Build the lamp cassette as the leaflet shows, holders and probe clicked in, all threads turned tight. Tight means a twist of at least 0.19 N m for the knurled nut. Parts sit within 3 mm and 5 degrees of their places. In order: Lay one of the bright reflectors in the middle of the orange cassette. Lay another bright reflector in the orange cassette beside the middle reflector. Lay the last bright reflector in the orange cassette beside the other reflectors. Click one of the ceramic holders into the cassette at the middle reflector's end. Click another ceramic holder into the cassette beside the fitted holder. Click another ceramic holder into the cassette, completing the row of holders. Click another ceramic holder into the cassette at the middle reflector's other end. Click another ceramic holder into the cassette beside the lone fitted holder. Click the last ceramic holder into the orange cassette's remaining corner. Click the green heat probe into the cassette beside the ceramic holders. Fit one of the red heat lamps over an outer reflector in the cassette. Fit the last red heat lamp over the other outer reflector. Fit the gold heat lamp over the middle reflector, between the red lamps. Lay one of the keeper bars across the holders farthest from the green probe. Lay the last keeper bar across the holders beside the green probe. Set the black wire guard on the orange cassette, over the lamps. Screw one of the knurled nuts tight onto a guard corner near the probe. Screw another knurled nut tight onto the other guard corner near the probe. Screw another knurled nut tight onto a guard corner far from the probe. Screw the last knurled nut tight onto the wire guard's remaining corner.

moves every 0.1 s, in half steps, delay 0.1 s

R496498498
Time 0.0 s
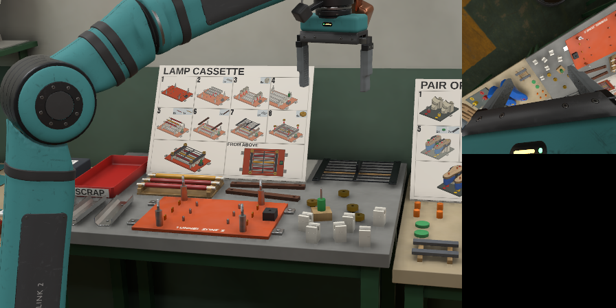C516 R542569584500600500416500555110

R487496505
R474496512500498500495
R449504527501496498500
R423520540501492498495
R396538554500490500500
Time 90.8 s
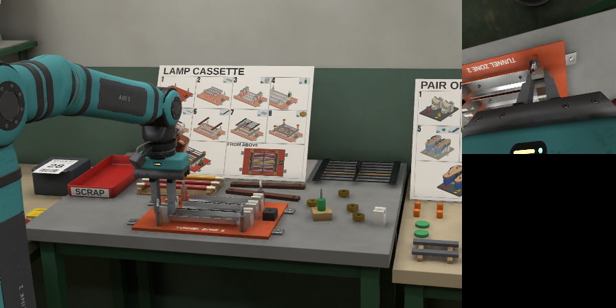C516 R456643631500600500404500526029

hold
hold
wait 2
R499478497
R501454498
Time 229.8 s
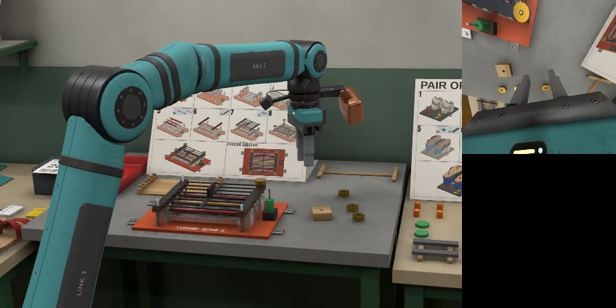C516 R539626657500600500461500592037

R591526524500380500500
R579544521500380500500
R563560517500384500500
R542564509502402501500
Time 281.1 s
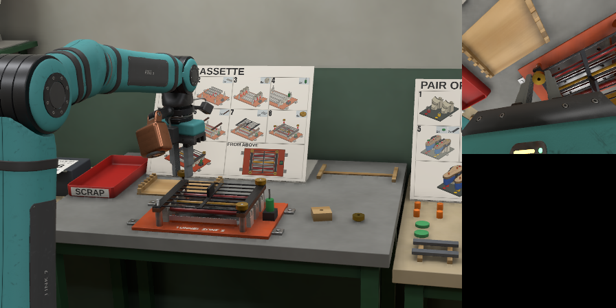C516 R465632661500600500584500446024

R501502498
R501506498
R501510498
R501510498
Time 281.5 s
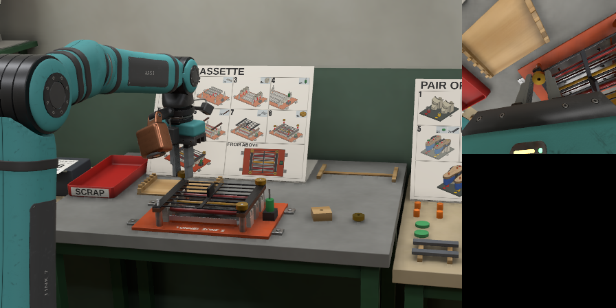C516 R465633661500600500584500446024

hold
hold
hold
R501500498500544500500
R501500498500586500500
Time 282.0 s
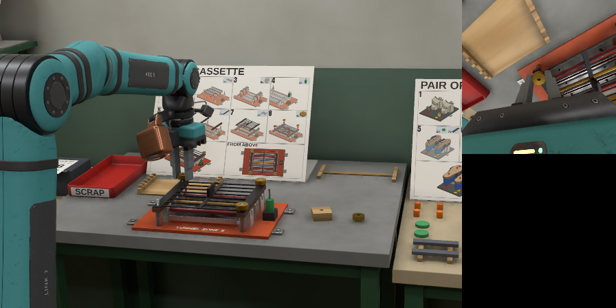C516 R465634661500600500584500446024

R501500498500624500500
R501498498500638500500
R502498496500642500500
R502498496500644500500
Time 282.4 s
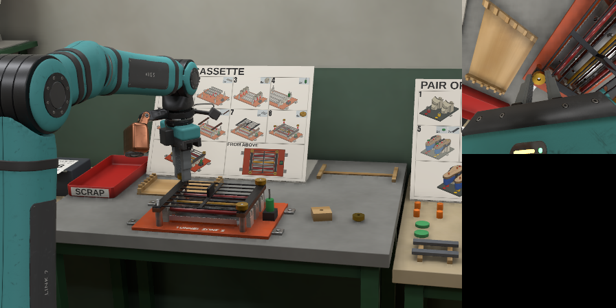C516 R465634661500600500545500411024

R502498496500644500500
R502498496500644500500
R502498496500644500500
R502498496500644500500
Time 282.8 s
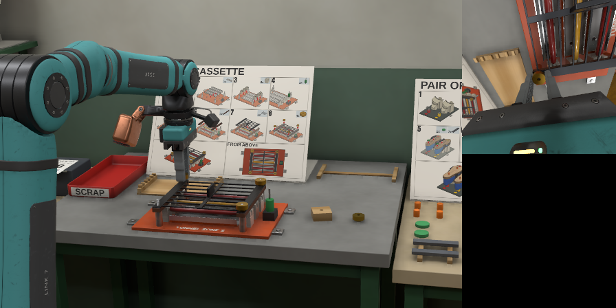C516 R465634661500600500460500409024

R502498496500644500500
R502498496500644500500
R502498496500644500500
R502498496500644500500
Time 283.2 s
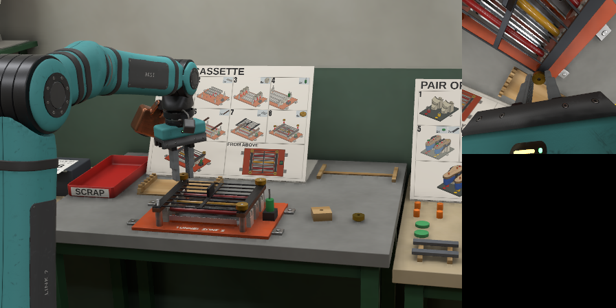C516 R465634661500600500411500455024

R502498496500644500500
R502498496500644500500
R502498496500644500500
R502498496500644500500
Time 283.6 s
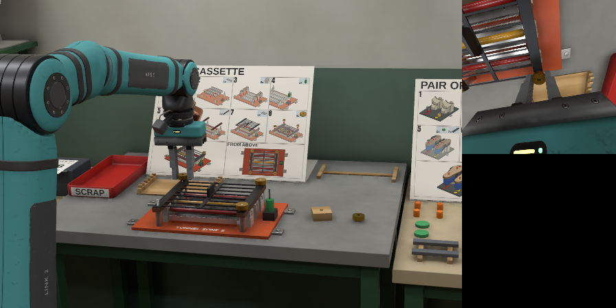C516 R465634661500600500405500531024

R502498496500644500500
R502498496501644498500
R502498496501644498500
R502498496501644498500
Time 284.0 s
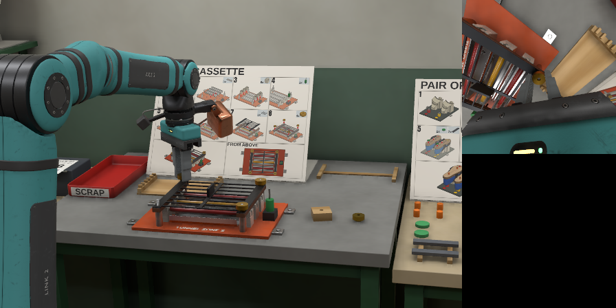C516 R465634661500600500464500593024

R502498496500644500500
R502498496500644500500
R502498496500644500500
R502498496500644500500
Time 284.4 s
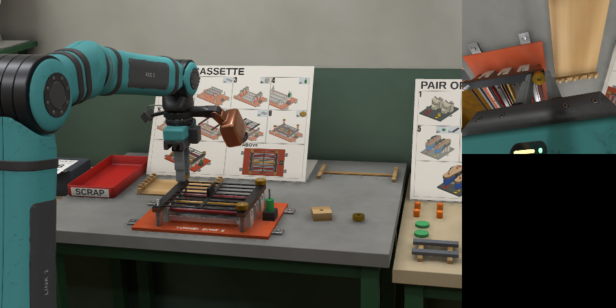C516 R465634661500600500531500595024

R502498496500644500500
R501498498500644500500
R501498498500644500500
R501498498500638500500
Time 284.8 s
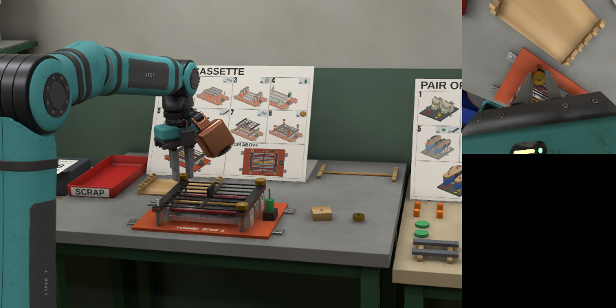C516 R465634661500600500593500537024

R502498496500602500500
hold
hold
R502498496500508500510
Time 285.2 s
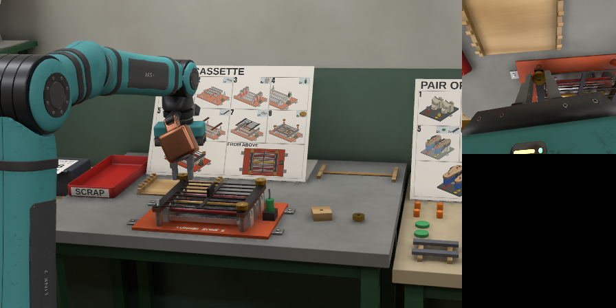C516 R465634661500600500599500485024

hold
hold
hold
hold
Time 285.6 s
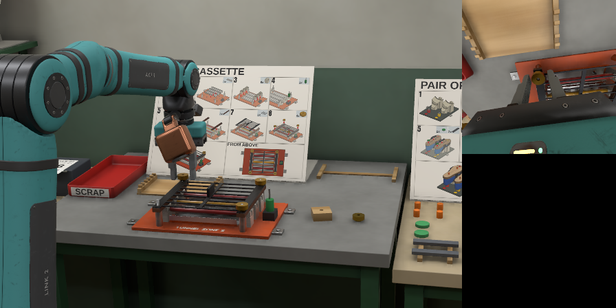C516 R465634661500600500598500482034

hold
R498496499500484500500
R498496499500464500500
R499498497500426500500
R499498497500390500500
R501498498500366500500
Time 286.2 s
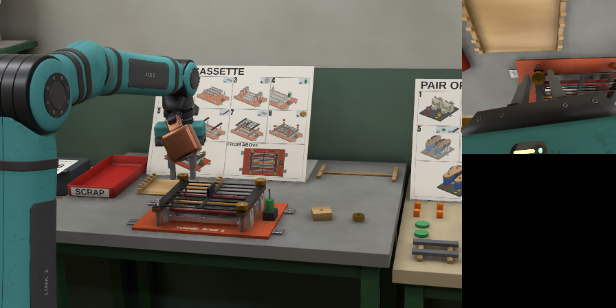C516 R465634661500600500600500498034

R501498498500354500500
R501498498500352500500
R499498497501350498500
R499496497501350498500
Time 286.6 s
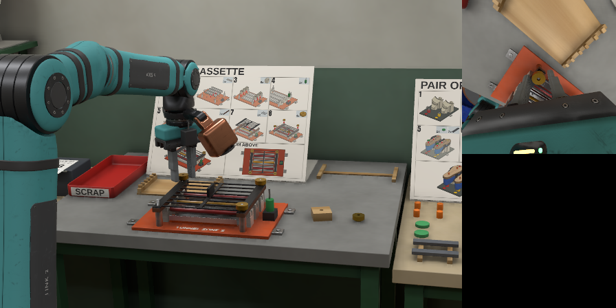C516 R465634661500600500567501575034

R499496497501350498500
R499496497500350500500
R499498497500350500500
R501498498500350500500
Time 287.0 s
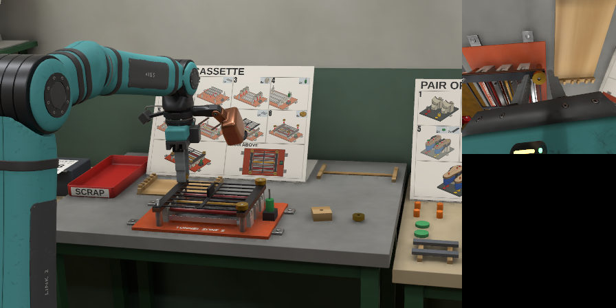C516 R465634661500600499490501600034

R501498498502350501500
R501498498502350501500
R499498497502350501500
R499498497500350500500
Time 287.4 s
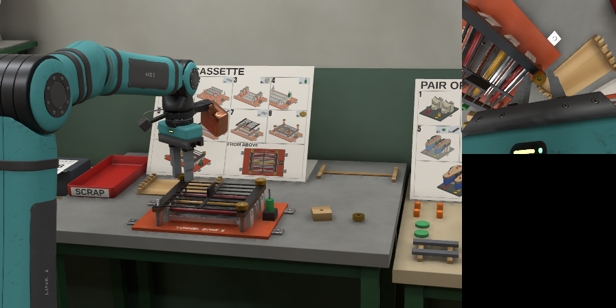C516 R465634661500600500420500560034

R499496497500350500500
R501496498500350500500
R501496498500350500500
R501498498500350500500
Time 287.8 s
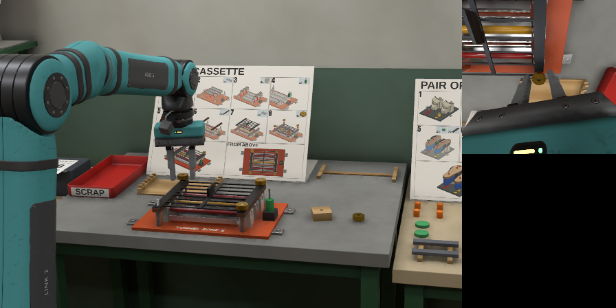C516 R465634661501600500400501493034

R501498498499350502500
R501498498499350502500
R501498498499350502500
R499498497500350500500
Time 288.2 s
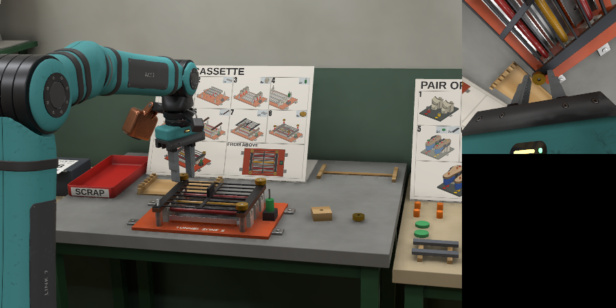C516 R465634661500600500438500422034

R499498497500350500500
R499498497498350499500
R499498497498358499500
R501498498498396499500
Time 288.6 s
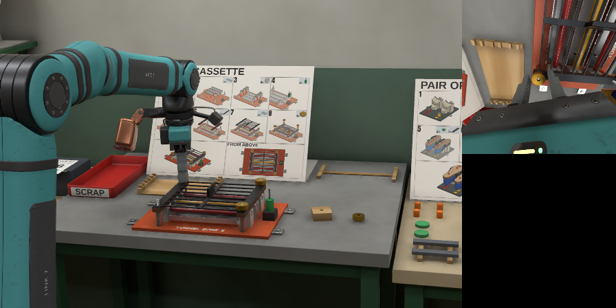C516 R465634661500600500525500403034

hold
R501496498500478500500
R499496497500494500500
hold
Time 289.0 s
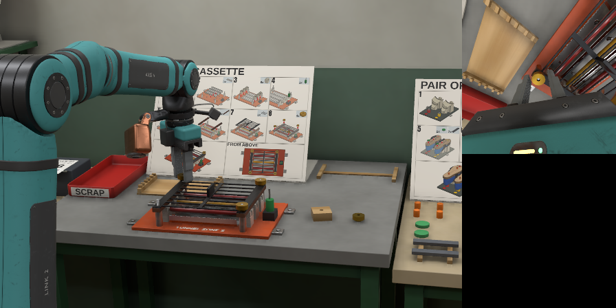C516 R465634661500600500557500418034

hold
R501498498500500500466
hold
hold
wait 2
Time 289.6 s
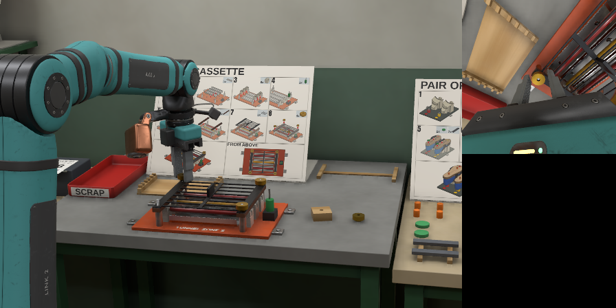C516 R465634661500600500558500418034

hold
hold
hold
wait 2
R500498496500544500500
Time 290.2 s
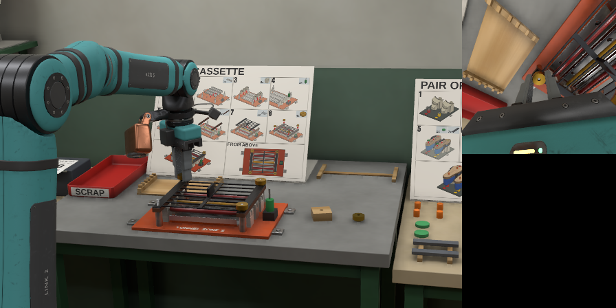C516 R465634661500600500558500418024

R500498496500588500500
R500498496500626500500
R500498496500638500500
R499498497500642500500
